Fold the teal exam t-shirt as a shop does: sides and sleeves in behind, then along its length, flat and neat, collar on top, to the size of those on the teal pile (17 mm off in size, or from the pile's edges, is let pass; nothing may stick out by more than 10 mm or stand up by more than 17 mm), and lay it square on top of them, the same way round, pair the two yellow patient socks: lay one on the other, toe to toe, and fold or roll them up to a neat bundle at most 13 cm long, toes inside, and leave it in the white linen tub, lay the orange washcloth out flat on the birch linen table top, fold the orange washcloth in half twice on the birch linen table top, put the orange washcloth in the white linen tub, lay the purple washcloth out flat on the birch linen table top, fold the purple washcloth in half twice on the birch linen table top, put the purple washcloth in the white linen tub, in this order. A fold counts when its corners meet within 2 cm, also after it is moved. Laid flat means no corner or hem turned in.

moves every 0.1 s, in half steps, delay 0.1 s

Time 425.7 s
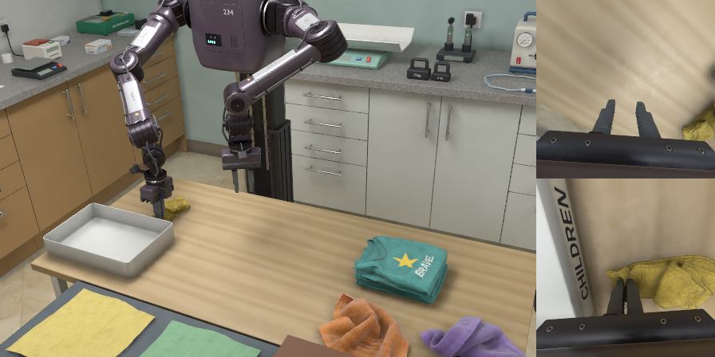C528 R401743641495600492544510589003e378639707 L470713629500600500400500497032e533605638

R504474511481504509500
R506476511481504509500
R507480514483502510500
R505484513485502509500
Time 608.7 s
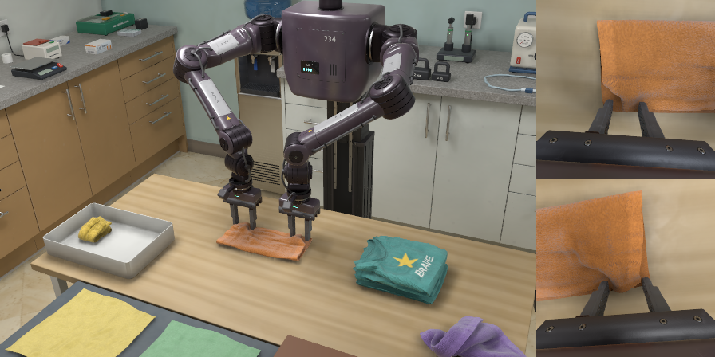C528 R468744629500600500412500547050e434628677 L510744609500600500412500548038e572633601

hold
hold
hold
hold
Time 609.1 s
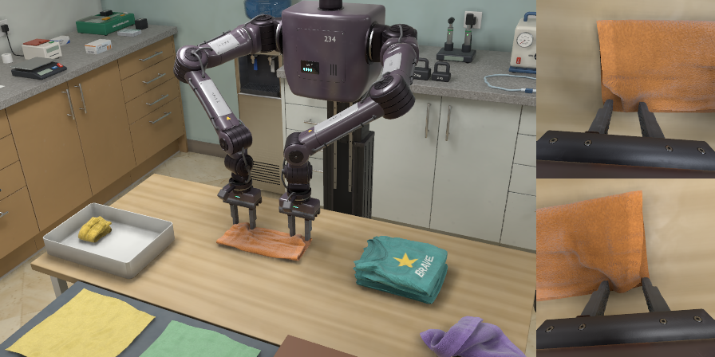C528 R468744629500600500412500547050e435629676 L510744609500600500412500548038e572633601

hold
R501490503 L502490501
R501480503 L502478501
R501472503 L501470503
R503466503 L503468503
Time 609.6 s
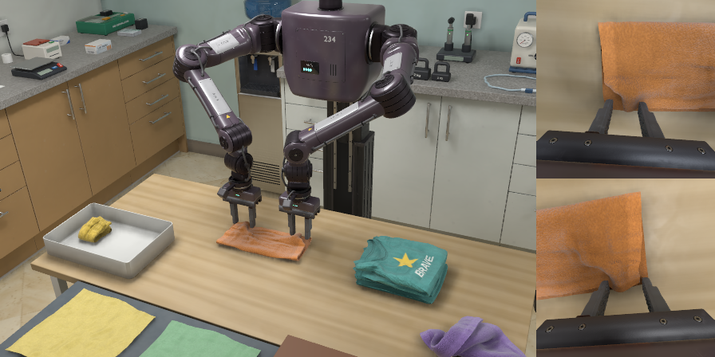C528 R468743629500600500412500547050e434627677 L510742609500600500412500548038e572632601

R505464509 L508466506
R504468517 L514468508
R504472517 L515474511
R504478517 L513478510
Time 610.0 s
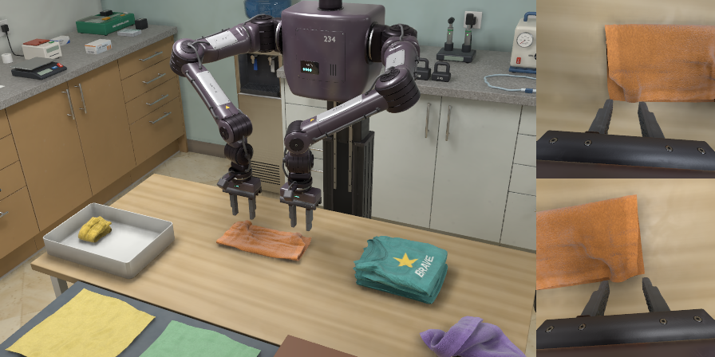C528 R468736630500600500412500547050e432623679 L512735610500600500412500548038e575628600

R501488512 L508488506
R502496505 L504496502
hold
hold
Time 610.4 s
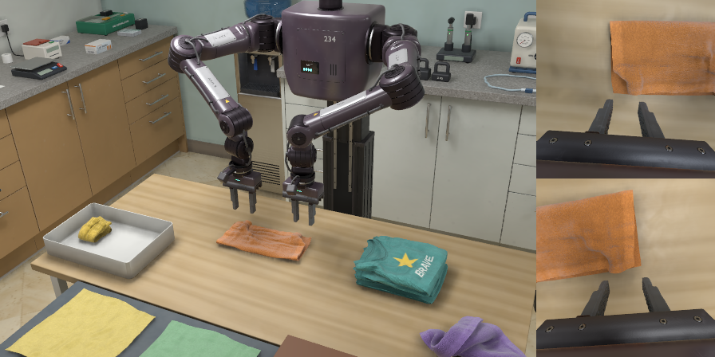C528 R469733633500600500412500547050e431622681 L513732611500600500412500548038e577627599

R513500490500500500495 L506500496
R527500479 L513502490
R535500474 L517504486
R537502470 L519506482
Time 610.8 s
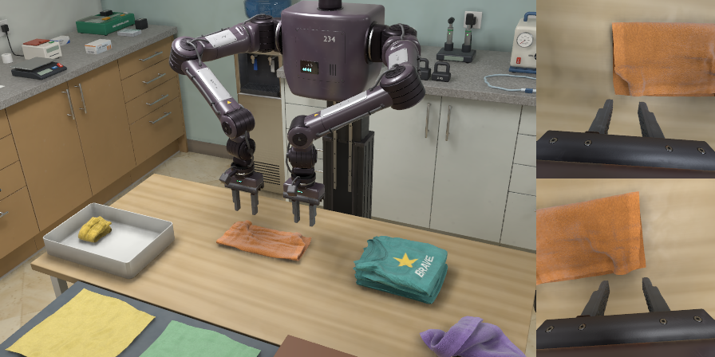C528 R471733630500600500412500547050e433622678 L514733610500600500412500547038e578627599

R537504470498502499495 L516508483
R536506472 L515510485
R531508474499500502495 L513510486500498500500
R527508479e534506471 L512512488
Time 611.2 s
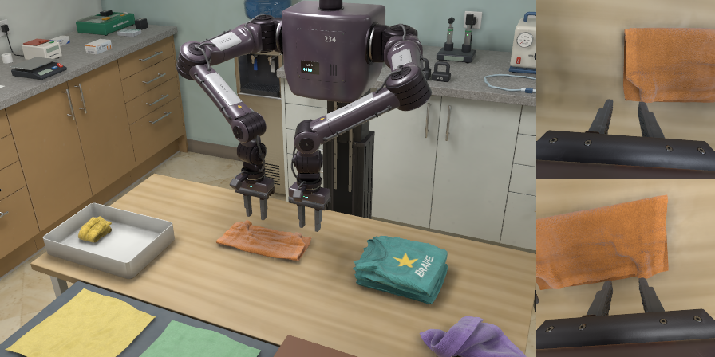C528 R479734623500600500412500548040e439625672 L518735605500600500412500548038e581627599

R520510485498500499495 L510516491
R514514489 L509518495
R509520493500500500495 L506520496
R506524496 L505522498
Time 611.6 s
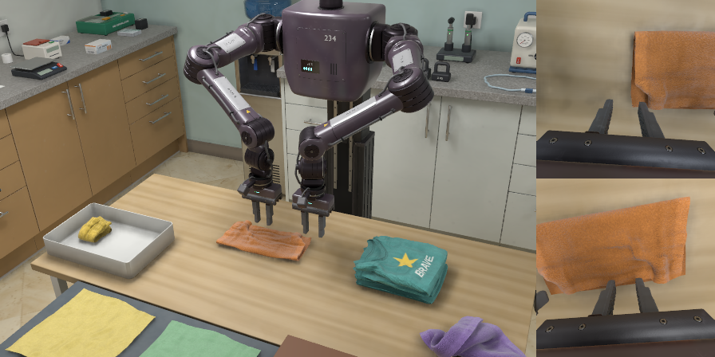C528 R484737619500600500412500547030e444627668 L520738603500600500412500547038e582628599

R505524498500500500495 L504522502
R503520499 L502518501
R501516503498500499495 L500514500
R501512503 L501512503
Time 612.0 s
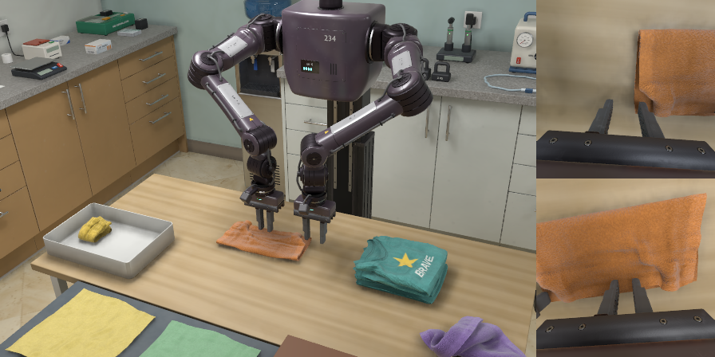C528 R485742618500600500412500547020e447630666 L521743602500600500412500547038e582631599

R499508502500500500495 L501508503
R499506502 L499506502
R501504503500500500497
hold
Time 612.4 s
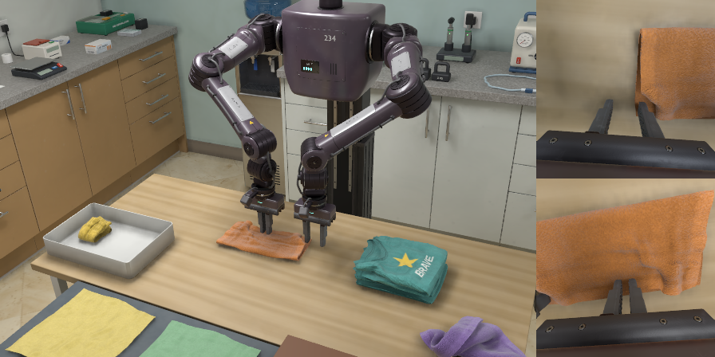C528 R485744618500600500412500547010e447632666 L521745602500600500412500547038e581632599

R501502503500500500497
L501502503
R498502504500500500506
hold
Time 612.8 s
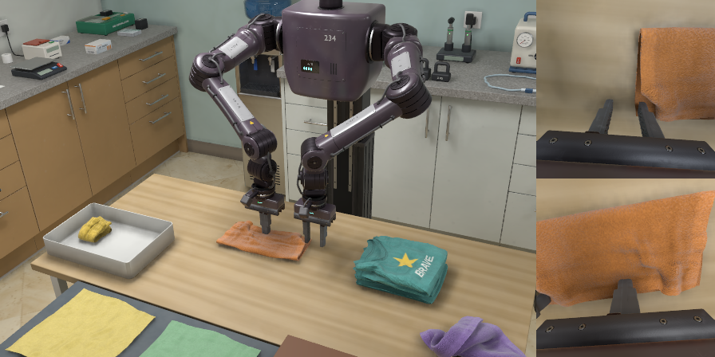C528 R485744618500600500412500547000e447632666 L521745602500600500412500547038e581633599

hold
hold
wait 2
R496502505
R491502507
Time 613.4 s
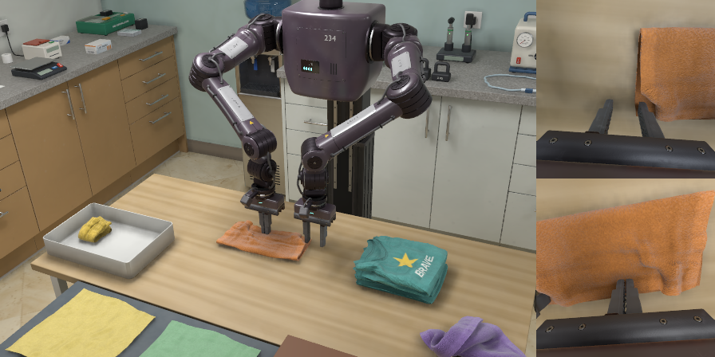C528 R485744618500600500412500547001e447632666 L521745602500600500412500547038e582633599

R488502508
R485502509
R484502511
R484502511
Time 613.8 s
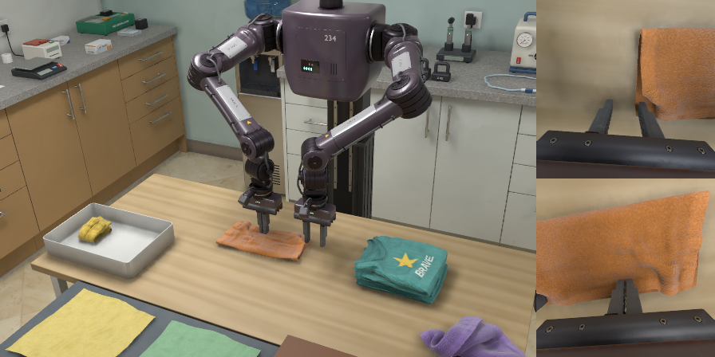C528 R483744619500600500412501547002e446631667 L521745602499600500412499547038e582633599

R485502509
R485502509
R485502509
R485502509
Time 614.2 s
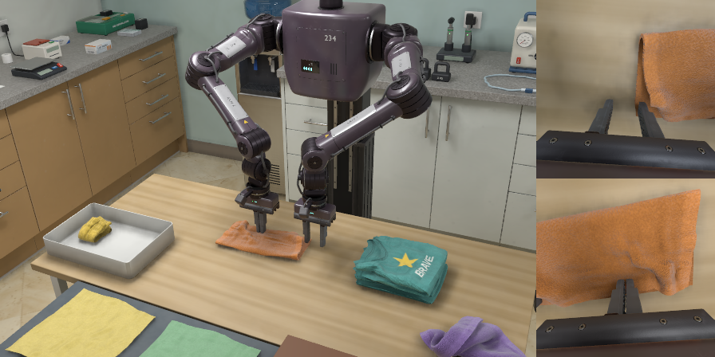C528 R481744620501600500412501547002e444631668 L521745602499600500412499547038e582633599

R488502508
hold
hold
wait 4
R493502506
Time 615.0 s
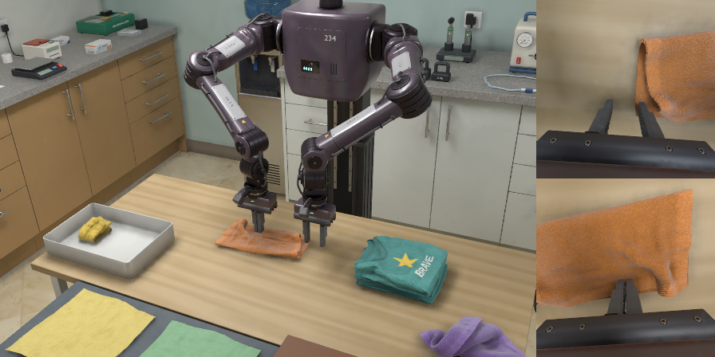C528 R480744620501600500412501547002e443631669 L521745602499600500412499547038e582633599

R488502508
R486502507
R486502507
R486502507
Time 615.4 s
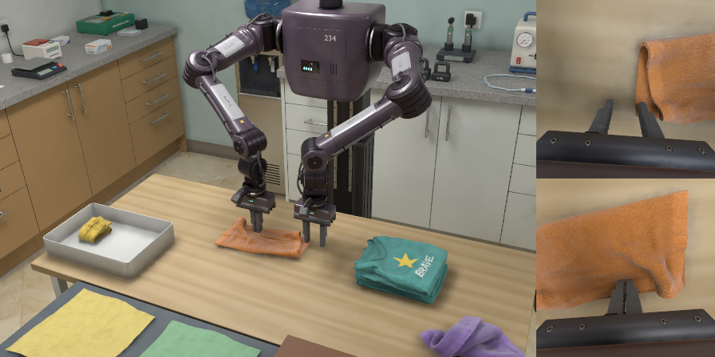C528 R478744621501600500412501547002e442631669 L521745602499600500412499547038e582633599

R486502507
R491502507
hold
hold
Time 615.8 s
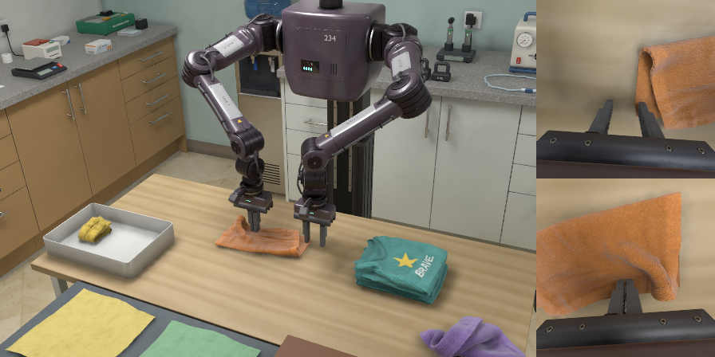C528 R476744621500600500412501547002e441630670 L521745602499600500412499547038e582633599

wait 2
R496490505
R496478505
R498472504
R495472507
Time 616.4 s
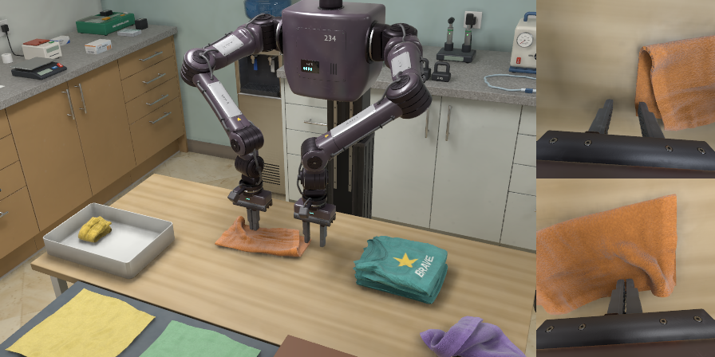C528 R476742622500600500412500547002e440629671 L521745602499600500412500547038e582633599

R485476515
R473480523
R465486526e479480519
R464490528e478486521
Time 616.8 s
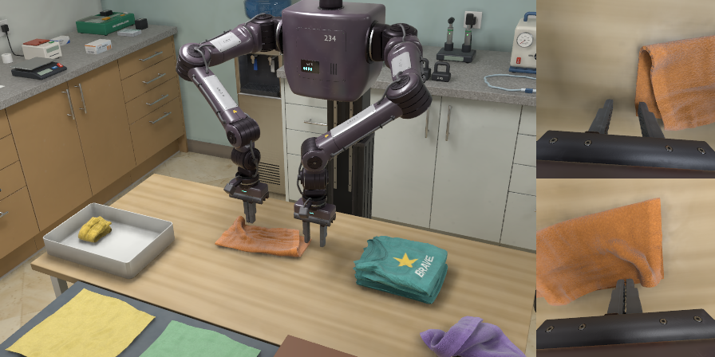C528 R473737624500600500412500547002e436626674 L521745602499600500412499547038e582633599

R465494524e480494522 Le491500500
R467498521
R471502516
R478504515
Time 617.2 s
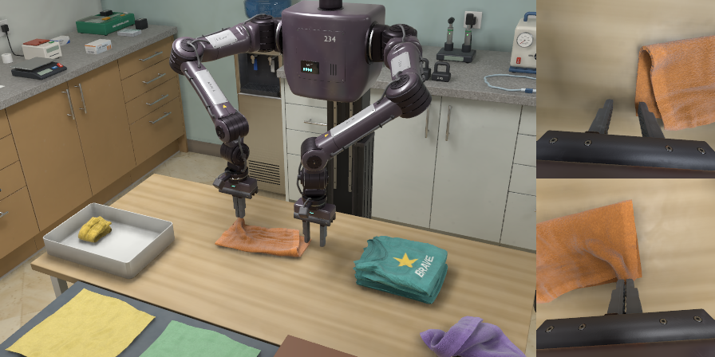C528 R465736629500600500412500547002e431623680 L521745602500600500412500547038e581632599

R490500509
hold
hold
L502486501501500498503
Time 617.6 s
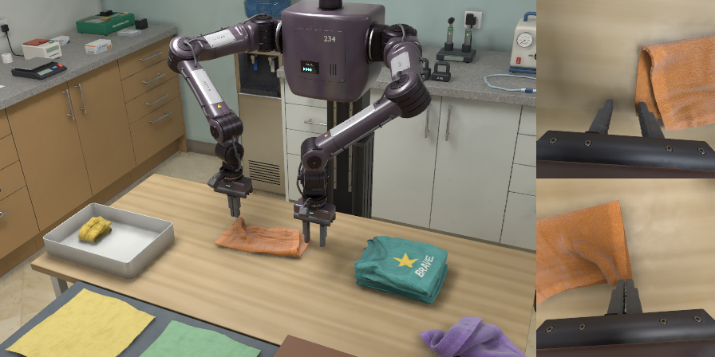C528 R462736631500600500412500547002e430623682 L521745602500600500412500547038e581632599

L502472501
L499470502500496500500
L501476503499492502500
L499480502497484501500
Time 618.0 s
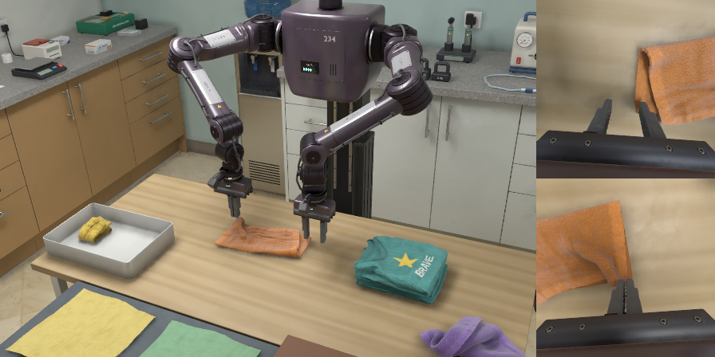C528 R462736631500600500412500547002e430623682 L521741602500600500411500546041e582630599

L497482501498476499500
L495484502500474500500
L493486501499472502500
L491488500497470501500
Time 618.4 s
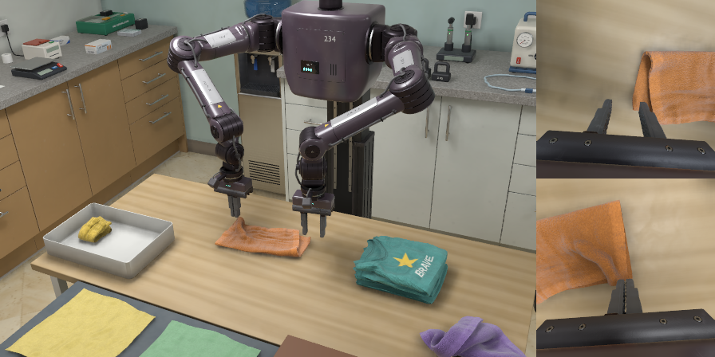C528 R462736631500600500412500547002e430623682 L520737602500600499405500531041e583629599

L490490502497470501500
L488490501499468502500
L489492500499468502500
L489494500499466502500
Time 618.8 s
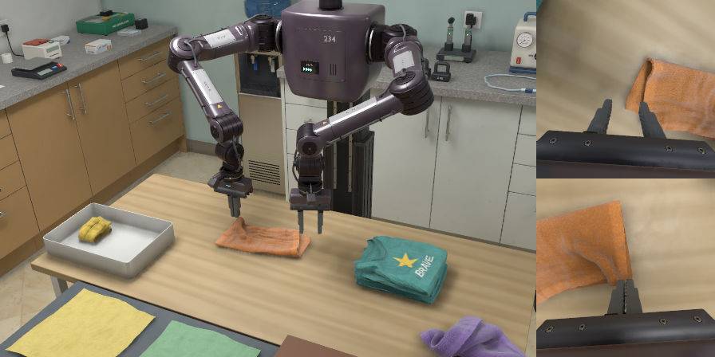C528 R462736631500600500412500547002e430623682 L518735602499600498400499508041e583630599

L490496502499466502500e488504501
L490498502499466502500
L491500500499466502500
L492500503499466502500
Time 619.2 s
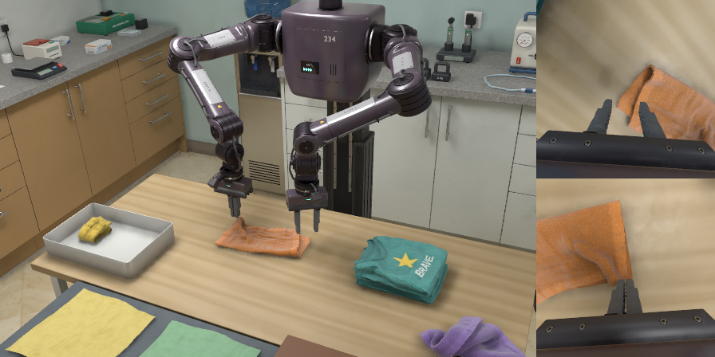C528 R462736631500600500412500547002e430623682 L515734602498600497402498482041e582632599

L491500500499466502500
L491502500499468502500
L492504503499468502500
L493502501499468502500
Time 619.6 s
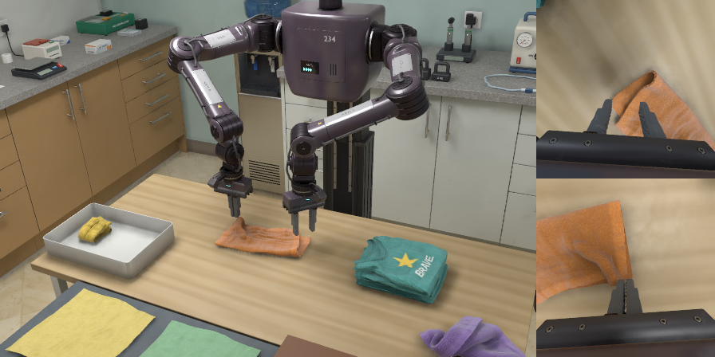C528 R462736631500600500412500547002e430623682 L513735602498600496410496457041e581634600

L494502499499470502500
L495504502499470502500
L495506502499472502500
L495506502499474502500
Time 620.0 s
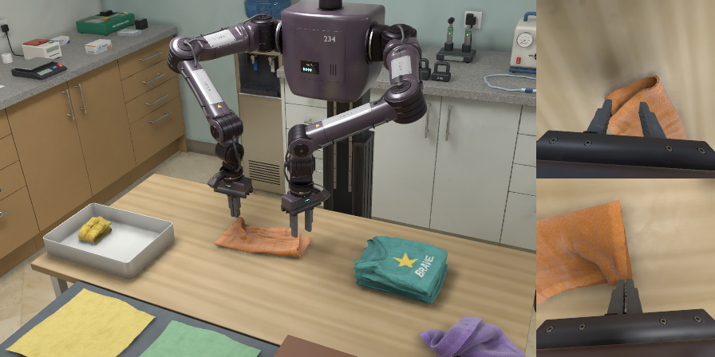C528 R462736631500600500412500547002e430623682 L511736602498600495423495437041e580637600

L497506501499476502500
L499508502499480502500
L498512504499486502500
L500522504
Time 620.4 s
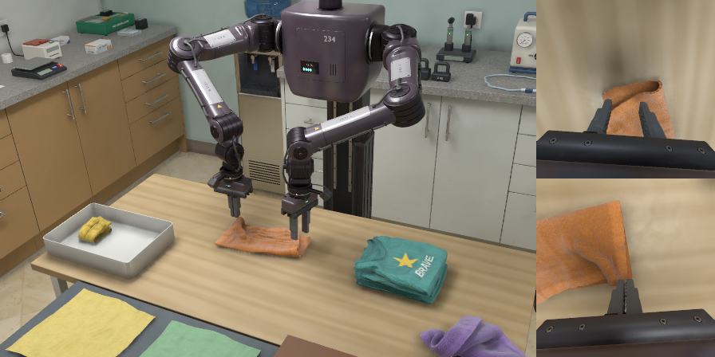C528 R462736631500600500412500547002e430623682 L510738602497600494436494424041e580639601

L501528503500498500500
L502518501
hold
hold
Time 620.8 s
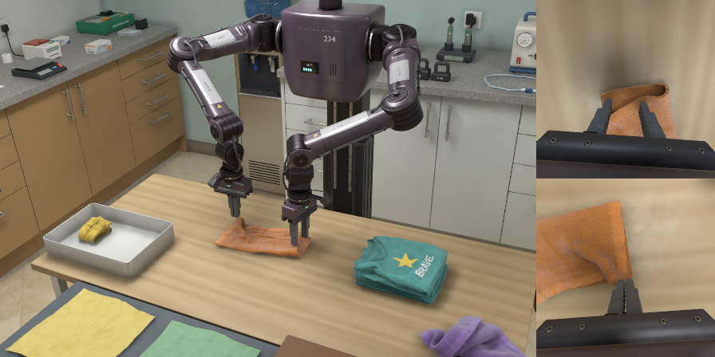C528 R462736631500600500412500547002e430623682 L510743602497600494438494422041e579642602

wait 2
L500504500
L500510500499500502500e493500501
L501512503
L501510503
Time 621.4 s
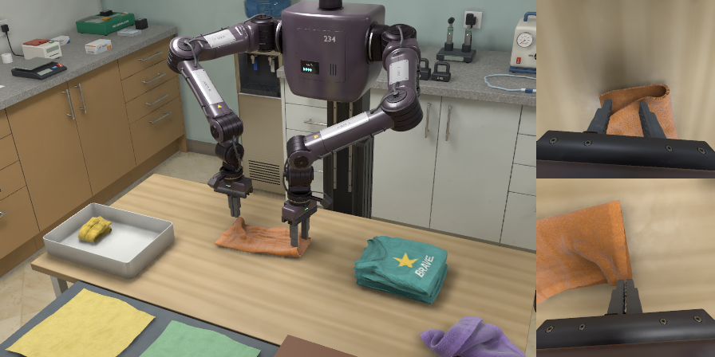C528 R462736631500600500412500547002e430623682 L510744602497600494438493422041e578642602

hold
L501504503
hold
hold
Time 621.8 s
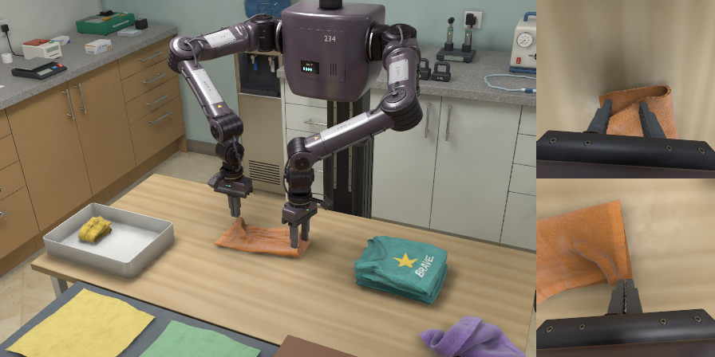C528 R462736631500600500412500547002e430623682 L510745602497600494438493422041e578642602

hold
L497504497499500502528
L492504492
L490504487
L490504487
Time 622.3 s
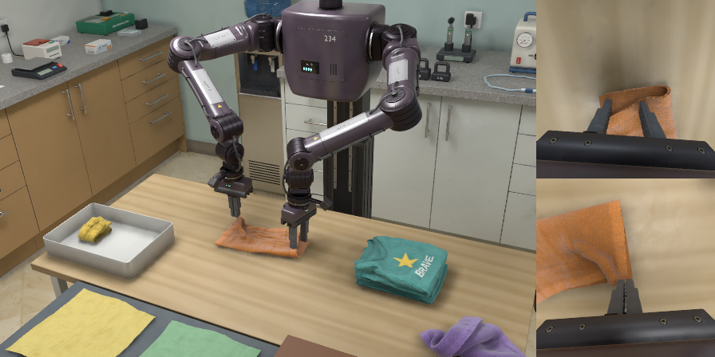C528 R462736631500600500412500547002e430623682 L509745601496600494438493422041e578642602

L495504491
hold
hold
hold
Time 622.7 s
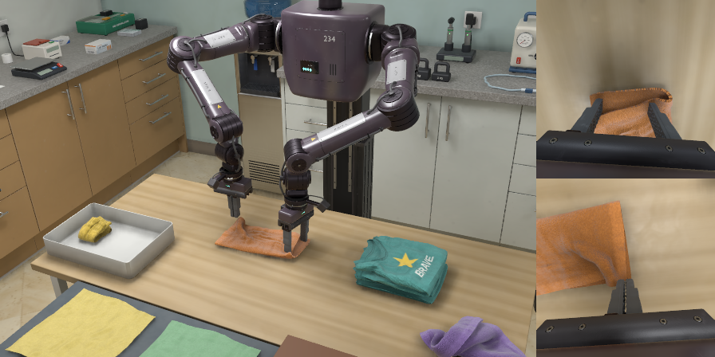C528 R462736631500600500412500547002e430623682 L507745599496600494438493422069e576642602

hold
hold
hold
L502506501498500499510
L501506498
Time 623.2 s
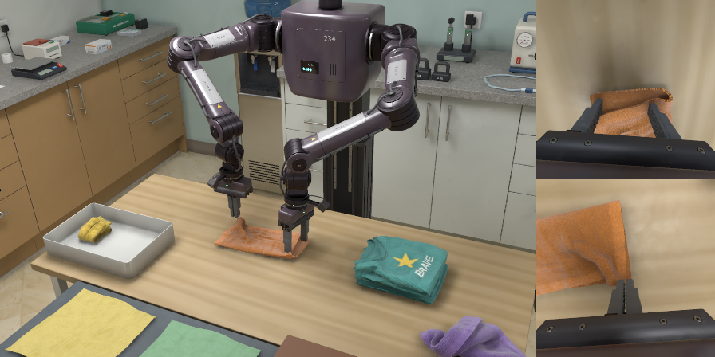C528 R462736631500600500412500547002e430623682 L507745599496600494438493422069e576642602

L501506498500500500500
L501506498
hold
hold
